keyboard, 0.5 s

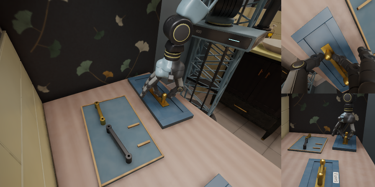R 131 391 508, 0 100 0, -98 0 19, 23, tips 0 -24 175, 30 99 175, 0 22 178, -30 99 175. Base. Camera 461, 3 61 79, 100 -5 0

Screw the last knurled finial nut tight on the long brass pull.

> d6 r64 w6 k2 j2 z34 thumb 0 -18 1 index 0 22 -15 middle 0 18 0 ring 0 20 -13
